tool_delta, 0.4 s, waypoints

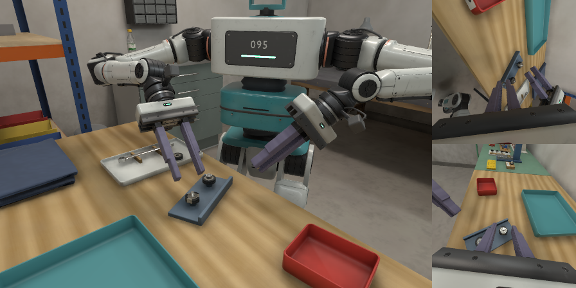R -58 294 507, 37 67 -64, -87 0 -50, 42. L 99 299 550, -74 67 -6, -62 -71 -35, 12. Base. Camera 1175, 0 42 91, 100 0 0

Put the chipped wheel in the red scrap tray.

R483501542 L500501500500500500497
